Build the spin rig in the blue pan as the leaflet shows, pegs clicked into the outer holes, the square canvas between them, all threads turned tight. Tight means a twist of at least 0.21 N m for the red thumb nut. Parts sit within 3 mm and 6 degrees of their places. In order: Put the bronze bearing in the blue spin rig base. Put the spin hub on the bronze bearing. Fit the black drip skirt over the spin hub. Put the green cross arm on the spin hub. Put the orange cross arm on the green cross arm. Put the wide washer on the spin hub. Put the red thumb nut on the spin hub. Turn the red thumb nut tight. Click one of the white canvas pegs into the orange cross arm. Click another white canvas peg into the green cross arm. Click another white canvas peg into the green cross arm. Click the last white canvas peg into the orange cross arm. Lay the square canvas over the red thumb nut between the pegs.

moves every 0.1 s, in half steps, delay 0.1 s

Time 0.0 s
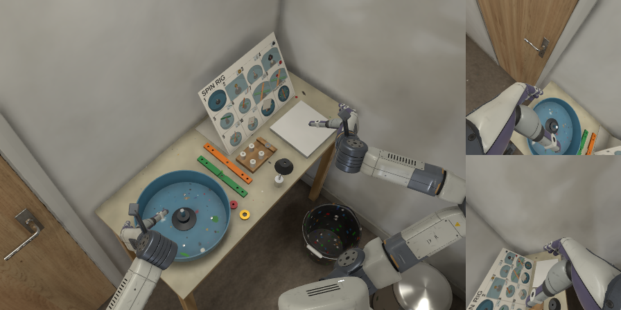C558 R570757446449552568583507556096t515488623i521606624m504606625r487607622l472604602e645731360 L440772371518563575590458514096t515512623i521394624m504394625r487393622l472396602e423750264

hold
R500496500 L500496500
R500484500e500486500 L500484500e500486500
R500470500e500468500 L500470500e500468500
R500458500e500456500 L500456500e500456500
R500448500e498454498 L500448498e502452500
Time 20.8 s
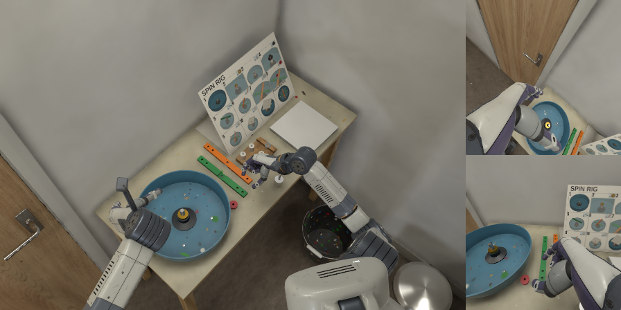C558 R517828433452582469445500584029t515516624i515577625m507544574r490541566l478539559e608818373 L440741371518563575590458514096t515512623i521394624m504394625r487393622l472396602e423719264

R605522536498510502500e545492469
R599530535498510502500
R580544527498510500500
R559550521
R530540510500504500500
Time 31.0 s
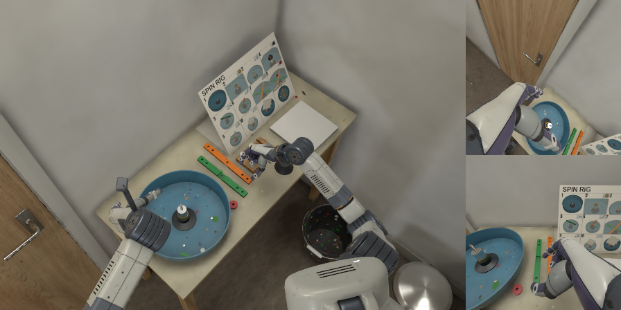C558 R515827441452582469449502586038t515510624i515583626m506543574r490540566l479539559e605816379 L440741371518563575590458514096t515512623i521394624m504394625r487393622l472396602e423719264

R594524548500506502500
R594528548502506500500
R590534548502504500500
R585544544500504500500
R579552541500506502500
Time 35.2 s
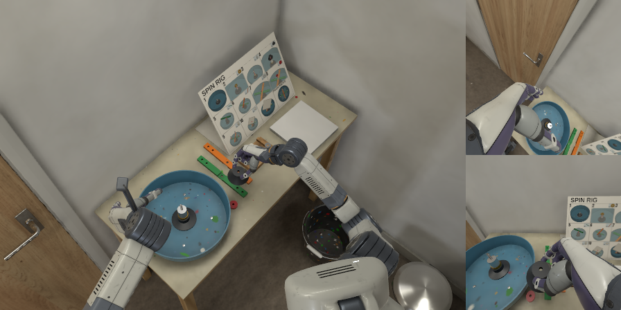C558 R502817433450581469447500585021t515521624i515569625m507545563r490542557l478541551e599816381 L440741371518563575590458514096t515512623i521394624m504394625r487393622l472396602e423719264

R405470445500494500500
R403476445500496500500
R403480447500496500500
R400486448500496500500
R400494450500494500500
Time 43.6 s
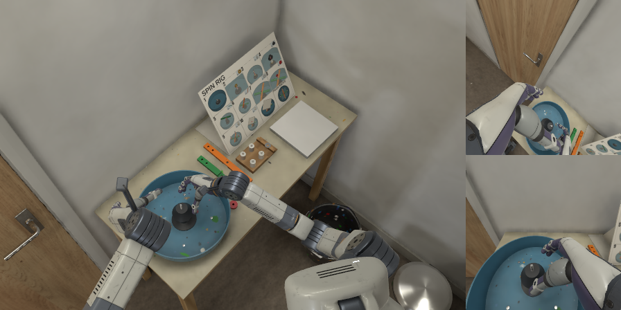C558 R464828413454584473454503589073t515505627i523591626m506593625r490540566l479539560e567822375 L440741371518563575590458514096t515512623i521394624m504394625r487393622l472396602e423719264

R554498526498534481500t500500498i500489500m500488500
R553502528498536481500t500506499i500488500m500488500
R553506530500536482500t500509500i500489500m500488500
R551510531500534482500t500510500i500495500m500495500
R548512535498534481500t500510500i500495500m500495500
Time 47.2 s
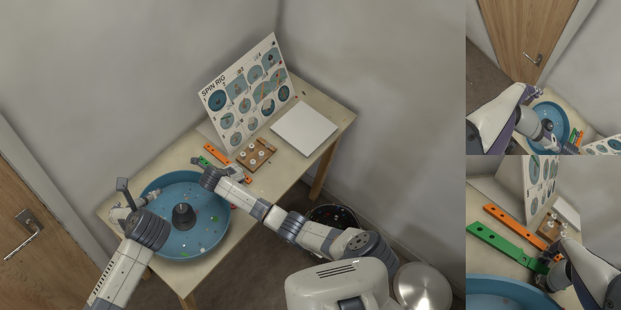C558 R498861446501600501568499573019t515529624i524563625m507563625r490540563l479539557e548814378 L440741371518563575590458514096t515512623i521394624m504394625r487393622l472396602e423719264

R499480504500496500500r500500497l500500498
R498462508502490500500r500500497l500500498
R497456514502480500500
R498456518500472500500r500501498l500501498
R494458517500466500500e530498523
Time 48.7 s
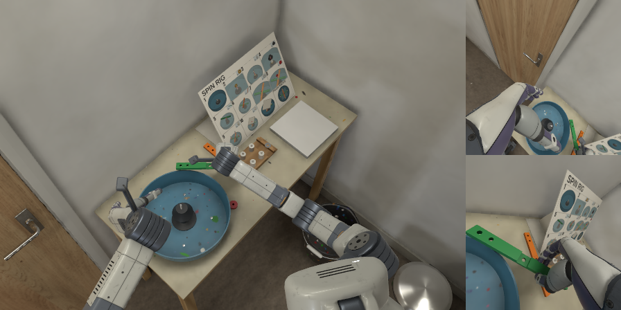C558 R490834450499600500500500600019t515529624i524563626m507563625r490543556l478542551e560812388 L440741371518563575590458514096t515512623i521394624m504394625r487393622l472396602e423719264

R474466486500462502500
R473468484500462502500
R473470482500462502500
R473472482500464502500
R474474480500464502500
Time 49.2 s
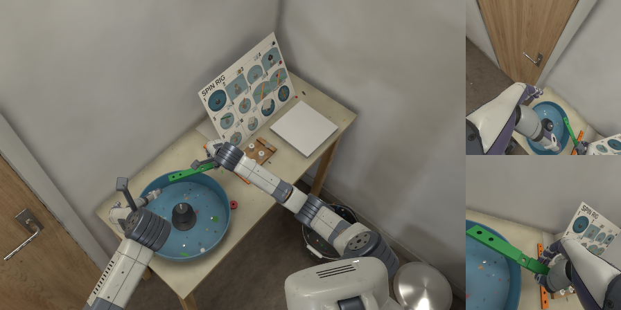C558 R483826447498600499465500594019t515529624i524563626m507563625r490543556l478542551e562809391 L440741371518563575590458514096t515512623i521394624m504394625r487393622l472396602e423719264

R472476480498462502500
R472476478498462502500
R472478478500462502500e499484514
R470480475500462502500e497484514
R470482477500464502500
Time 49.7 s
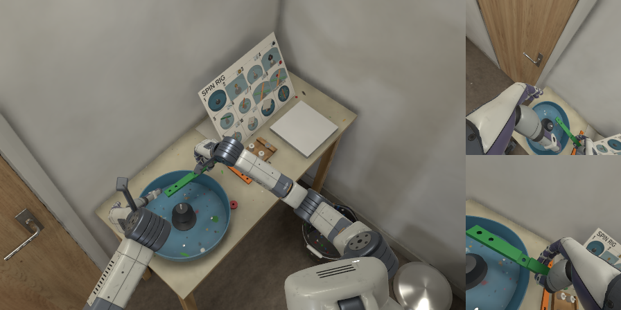C558 R475819441497600498436500576019t515529624i524563626m507563625r490543556l478542551e562806394 L440741371518563575590458514096t515512623i521394624m504394625r487393622l472396602e423719264

R469484473500462502500
R469486473500462502500
R469488473500462502500
R471490471498462500500
R469490471498464502500
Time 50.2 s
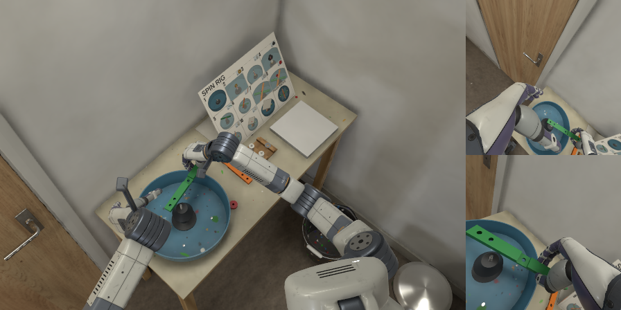C558 R467816434498600497413499550019t515529624i524563626m507563625r490543556l478542551e559803397 L440741371518563575590458514096t515512623i521394624m504394625r487393622l472396602e423719264

R469496471500462502500
R469500471500462502500
R469506471500462502500t504523492i498487495m499490496
R471512471500462502500
R475520474500464500500
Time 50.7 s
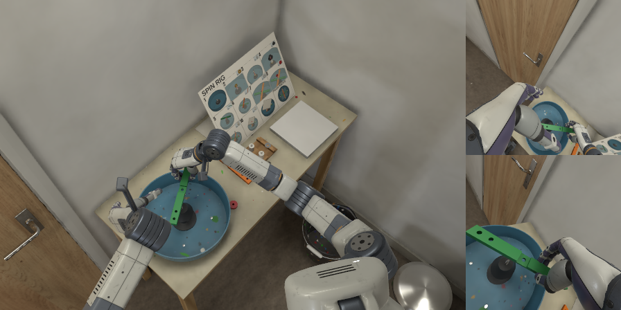C558 R459815426498600495402499517019t515529624i523563626m507563625r490543556l478542551e553799397 L440741371518563575590458514096t515512623i521394624m504394625r487393622l472396602e423719264

R478528477498464500500
R485538485498472502500
R490546490500480502500
R495538495
R498520500
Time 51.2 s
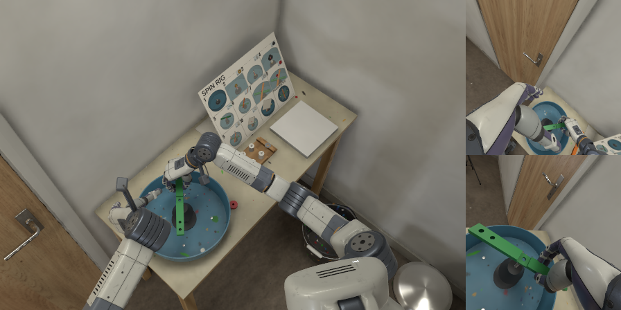C558 R454824421499600494401499489018t516529624i523563625m506563625r490543556l478542551e549799396 L440741371518563575590458514096t515512623i521394624m504394625r487393622l472396602e423719264

R502508500500500500500
hold
Rt502523493
hold
hold
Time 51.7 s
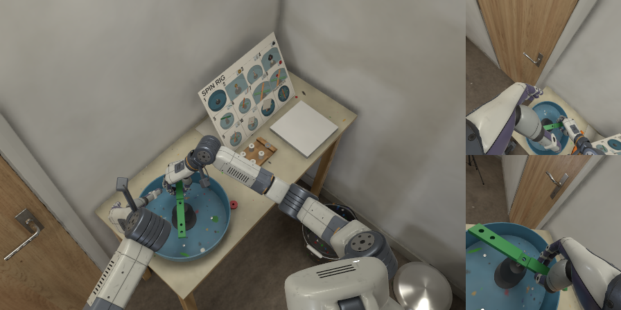C558 R454826421499600495401499488019t516529624i523563625m506563625r490543556l478542551e549799395 L440741371518563575590458514096t515512623i521394624m504394625r487393622l472396602e423719264

R500504500498498502500
R502508500496496501500
R502510498496496501500
R500510500
R500512500
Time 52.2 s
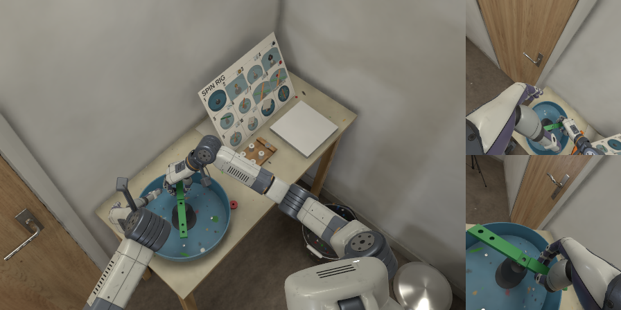C558 R454828421499600492401497486019t515529624i523563625m506563625r490543556l478542551e549800395 L440741371518563575590458514096t515512623i521394624m504394625r487393622l472396602e423719264

R500510500
R500510498
R500510500
R500512500
R500512500
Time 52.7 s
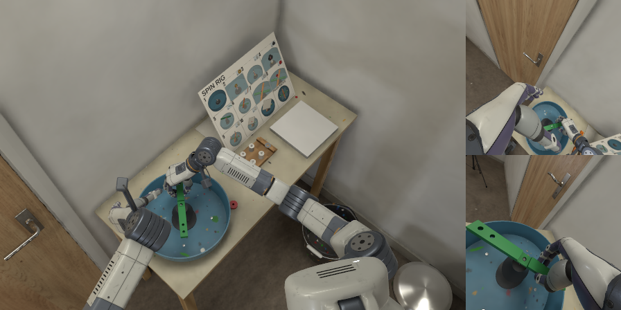C558 R454831421498600492401497486019t515529624i523562625m506563625r490543556l478542551e549800394 L440741371518563575590458514096t515512623i521394624m504394625r487393622l472396602e423719264

R500512500
R500512500
R500512498
R500510500t502524491i499487496m499492497
R500508500
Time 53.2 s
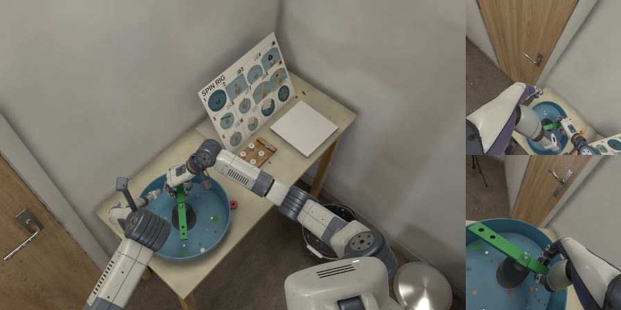C558 R454834421499600492401497486019t515529624i523563625m506562624r490543556l478542551e549801394 L440741371518563575590458514096t515512623i521394624m504394625r487393622l472396602e423719264

R500508500
R500508500
hold
hold
hold
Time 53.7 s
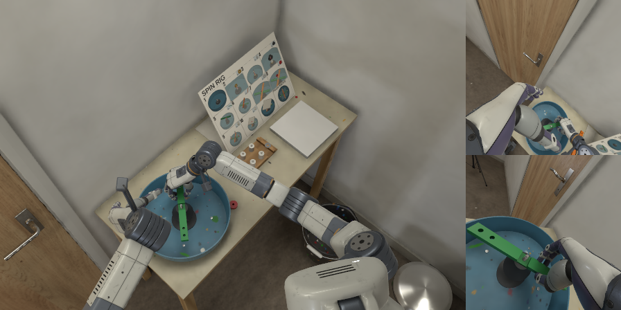C558 R454836421498600492401497486018t515530624i524563626m505563625r490543556l478542551e549802393 L440741371518563575590458514096t515512623i521394624m504394625r487393622l472396602e423719264

Rt501513497i499492498m500495499
R500498500t500501500i500499500m500499500
Rt500498500i500502500m500502500
Rt500497500i500504500m500504500
Rt500494500i500508500m500507500r500499502l500499501
Ri499507500r500498504l500499504
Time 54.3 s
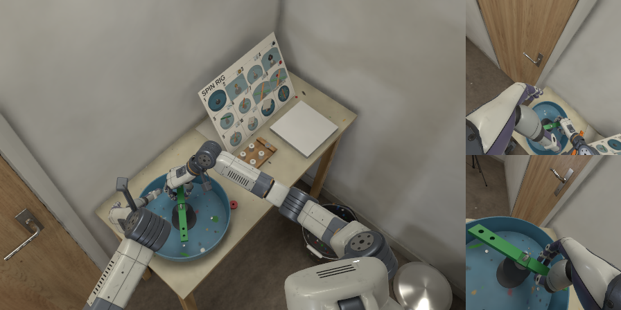C558 R454836421498600492401497486023t515527624i525565626m506565625r490543556l478542551e549802393 L440741371518563575590458514096t515512623i521394624m504394625r487393622l472396602e423719264

Ri499504500r500499503l501498506
R500496500t500507500i499493500m501495500r500498509l501498508
R502482500500502500500t500507500i500493500m501490500
R505466503500508500500i500493500m501495500
R515466507498520500500t500505500i500494500m500494500
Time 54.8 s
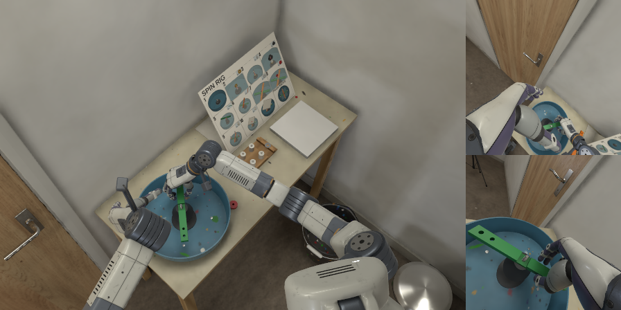C558 R454834421498600492401497486024t515527625i524566626m506566626r490540565l479539559e549802394 L440741371518563575590458514096t515512623i521394624m504394625r487393622l472396602e423719264

R524474511496530499500t500504500
R532486515494536499500t500505499i500496499m500496499r500501499l500500499
R534490515494538499500t500502500m500499500r500501500l501500500
R536496516494538499500
R534498515494538499500i500501500
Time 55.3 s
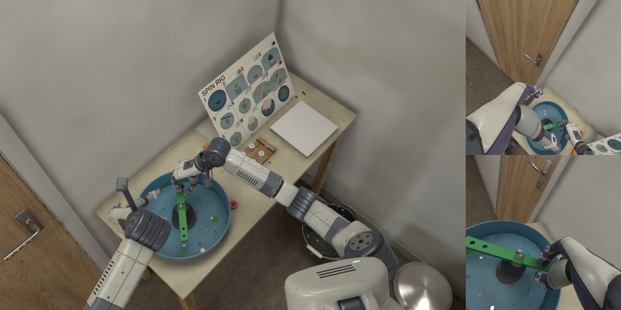C558 R461828424497599489401498513011t515534624i524560625m507560625r490540566l478539559e556804394 L440741371518563575590458514096t515512623i521394624m504394625r487393622l472396602e423719264

R535500518494538499500
R533502517496536499500
R535502518496538499500
R534504515494538499500
R534506515494536499500
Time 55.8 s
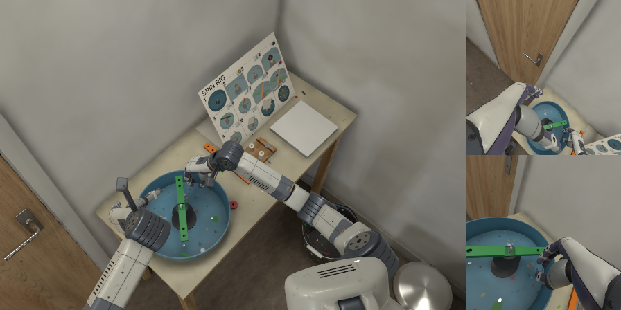C558 R470828428493599487411500546012t515533625i524560625m506561626r490541566l479539560e565809392 L440741371518563575590458514096t515512623i521394624m504394625r487393622l472396602e423719264

R534506515496536499500
R534508515496538499500
R534508515494538499500
R534508515494536499500
R533510517494536499500
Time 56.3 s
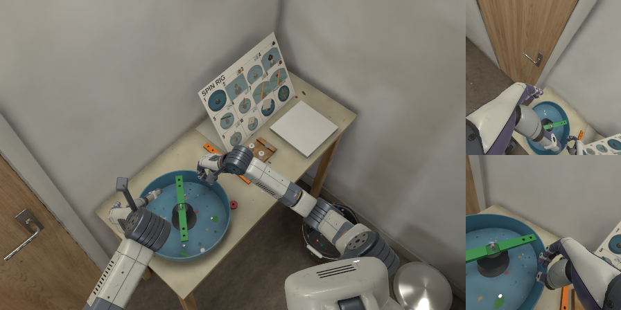C558 R478830432488598485432503573012t515533625i524560625m506561626r490541566l479539560e570813388 L440741371518563575590458514096t515512623i521394624m504394625r487393622l472396602e423719264

R534510515496538499500
R534510515496538499500
R532510515494536499500
R532512515494538499500
R534512515496538499500
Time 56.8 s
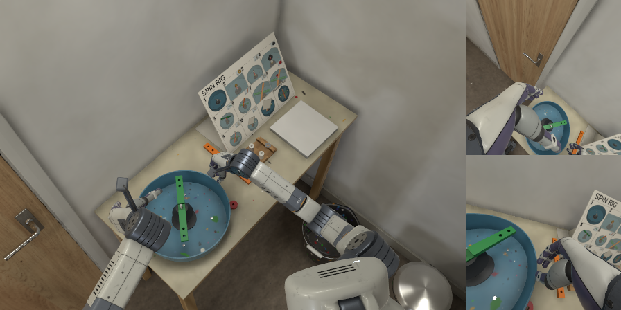C558 R487832436484598485461507592012t515533625i524561625m506561626r490541566l479539560e572816385 L440741371518563575590458514096t515512623i521394624m504394625r487393622l472396602e423719264

R534514515496538499500
R532514515494536499500
R532514515494536499500
R532514515494538499500
R532516515494538499500
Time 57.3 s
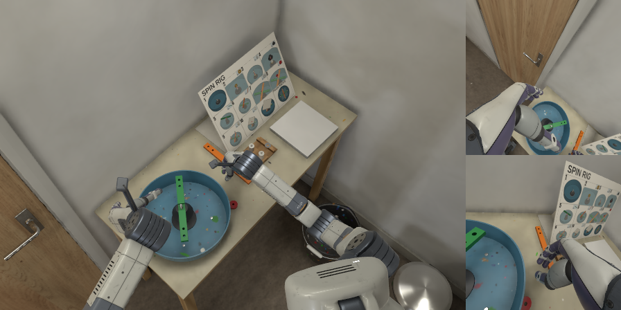C558 R496835440479597487494512599012t515533625i524561625m506561626r490541566l479539560e572819381 L440741371518563575590458514096t515512623i521394624m504394625r487393622l472396602e423719264

R530516512495536497500
R530518514496538497500
R530518514496538499500
R530520512494538499500
R528520514494538499500
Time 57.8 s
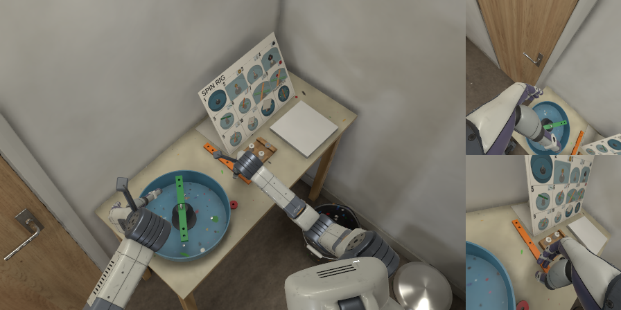C558 R504840444476597491528516595012t515533625i524561625m506561626r490541566l479539560e570820378 L440741371518563575590458514096t515512623i521394624m504394625r487393622l472396602e423719264

R528522514494538499500
R524522513496536499500e490500500
R524526511496536499500
R520530510496534499500
R515532507496528499500
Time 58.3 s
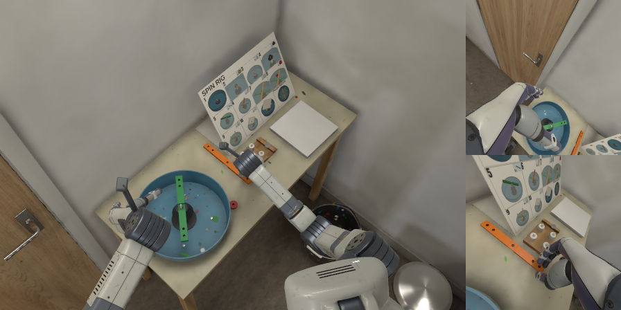C558 R511846448474596495558520579012t515533625i524561625m506561626r490541566l479539560e567821377 L440741371518563575590458514096t515512623i521394624m504394625r487393622l472396602e423719264

R507526506498516500500
R502518502
hold
R500502500
hold
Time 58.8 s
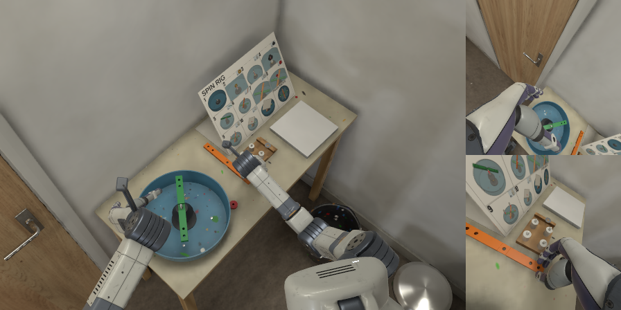C558 R512851449474596497568521570012t515533625i524561625m506561626r490541566l479539560e565821375 L440741371518563575590458514096t515512623i521394624m504394625r487393622l472396602e423719264

hold
R494510501498500498500
R490520500
R490524500500500498500
R492524500500500498500
R494522499
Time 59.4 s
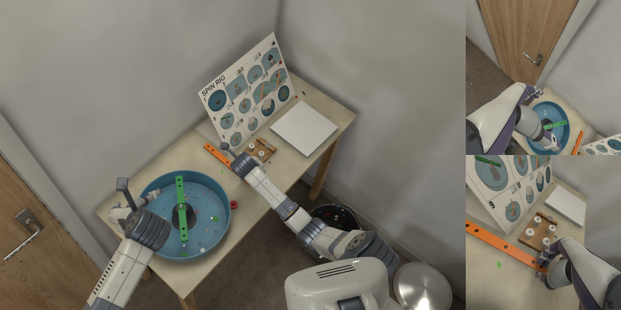C558 R511855449475597496568520570012t515533625i524561625m506561626r490541566l479539560e563821375 L440741371518563575590458514096t515512623i521394624m504394625r487393622l472396602e423719264

R496518499
R492512490
R482508480e502500500
R477506475e507498506
R480504479m500502501e503498505
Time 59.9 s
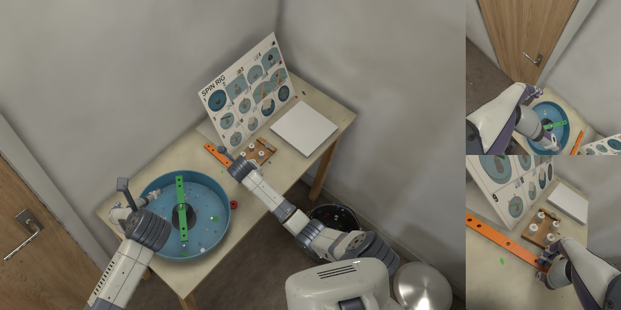C558 R509858447475597497568520570011t515533625i524560625m506559625r490541566l479539560e563821375 L440741371518563575590458514096t515512623i521394624m504394625r487393622l472396602e423719264

R484492487m500503501
R491480496498500498500t500494500i500507501m500509501
R489476514500502492500t500490499i500511500m500513500
R480482528501504484500t500490500m500509500
R474490535503506478500t500494500i500505500
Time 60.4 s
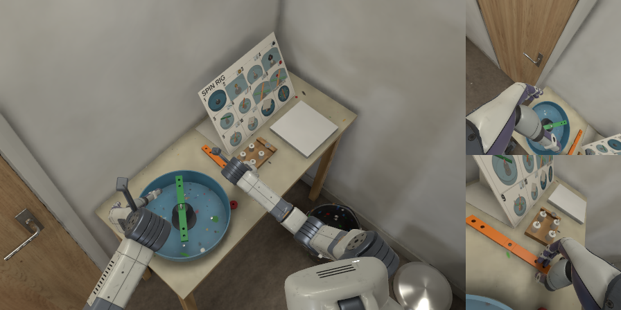C558 R505855446478598497569518570023t515529624i524566626m506567626r490541566l479539560e561819377 L440741371518563575590458514096t515512623i521394624m504394625r487393622l472396602e423719264

R471494539503508476500
R473496539503508476500
R476494536504506480500
R485494523503504486500
R491496512502502490500
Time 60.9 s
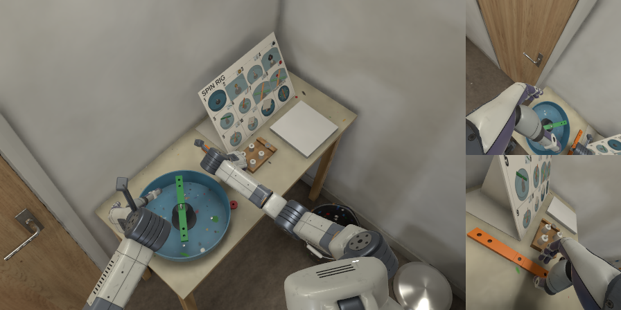C558 R499853456498600500576502565033t515523624i524571626m506571625r490541566l479539560e545807385 L439741371518563575590458514096t515512623i521394624m504394625r487393622l472396602e423719264

R497500505
hold
hold
R500500500
R500502500
R505518497502498502500
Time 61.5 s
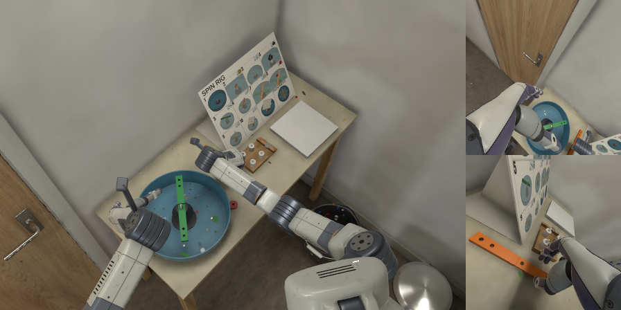C558 R498852458502600501576498565033t515523624i524571626m506571625r490541566l479539560e541804387 L440741371518563575590458514096t515512623i521394624m504394625r487393622l472396602e423719264

R507536495502496502500t500506500i500494500m500495500
R507542495500496502500
R502534498i500494500m500494500
R500522500t500505500i500494500m500494500
Rt500499500i500494500m500494500
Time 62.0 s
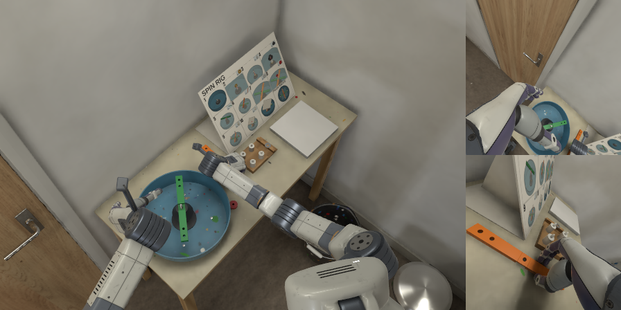C558 R499860457501600501575499566023t515528625i524565626m506566626r490541566l479539560e543806385 L440741371518563575590458514096t515512623i521394624m504394625r487393622l472396602e423719264

Rt501501499i500498499m500499499
Rt501511497i499495498m500496498r500500498l500500499
Rt502522494i499493497m499494497r500500497l500500497
Rt503526491i498489496m499490496
Rr500500497l501500497
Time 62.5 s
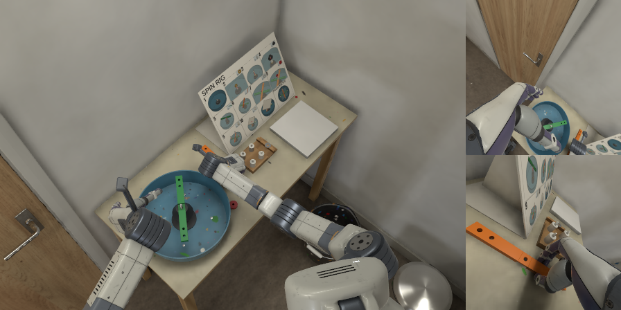C558 R499861457501600501575499566020t515529624i524563625m506563625r490541565l479539559e543806385 L440741371518563575590458514096t515512623i521394624m504394625r487393622l472396602e423719264

Rt503524492i498487496m500489495r500500497l501501497
R502498500m500488495
R500480498500498500500r500500497l500500498
R498460498502496500500l500500498
R490438490502486500500
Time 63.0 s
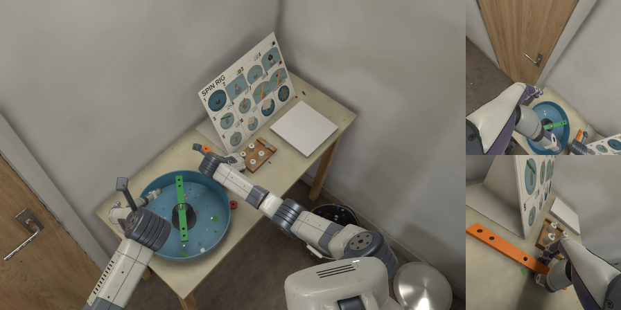C558 R499858457501600501574499567018t515530624i524563626m507563625r490540560l479540554e543806385 L440741371518563575590458514096t515512623i521394624m504394625r487393622l472396602e423719264

R485426476500474500500r500501497l500501498
R475424462500466502500e529516498
R469424455502464502500
R462432447502464502500
R459436444500464502500m499489496r500501499l500501499
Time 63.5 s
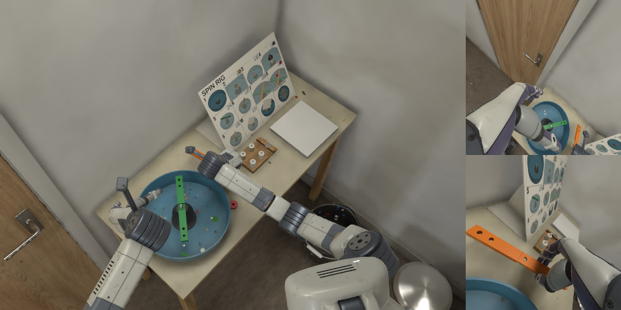C558 R493839448499600502555499584018t515530624i524563626m507563625r490541557l479540552e549810384 L440741371518563575590458514096t515512623i521394624m504394625r487393622l472396602e423719264

R457442440500464502500
R456444438500462502500
R454450435500462502500r499501499
R452452435500464502500
R451458432502464502500e487498495
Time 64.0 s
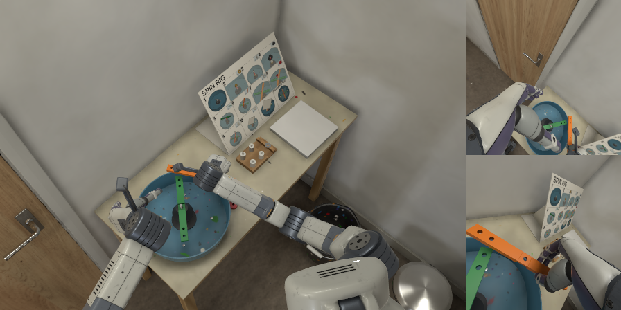C558 R481825432497600501523499597018t515530624i524563626m507563625r490542556l478541551e549812382 L440741371518563575590458514096t515512623i521394624m504394625r487393622l472396602e423719264

R449466430502464502500e487498495
R448480428500464502500
R451496432500466502500
R464522449500474502500
R479540471500484502500
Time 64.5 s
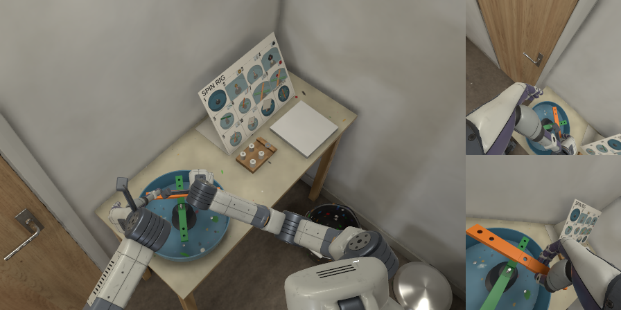C558 R468820414495600501492498600018t515530624i524563626m506563625r490543556l478541551e545812379 L440741371518563575590458514096t515512623i521394624m504394625r487393622l472396602e423719264

R492538488
R498524498
hold
R500502500
hold
